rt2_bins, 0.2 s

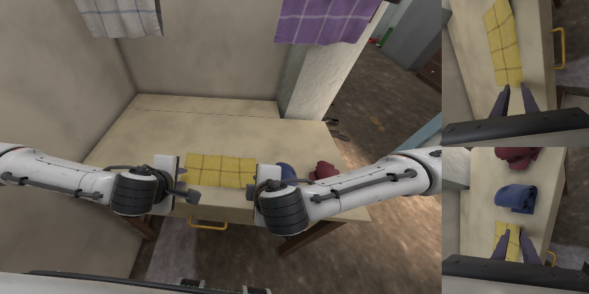R 407 -78 826, 60 -1 -80, -80 0 -60, 30. L 411 158 826, 60 -1 -80, -80 1 -60, 29. Base. Head 6 49. Camera 148 8 1286, 66 7 -75, 10 -100 0

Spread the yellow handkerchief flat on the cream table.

0 127 128 135 128 137 132 191 126 127 135 128 137 131 190 128 128 128 128 128
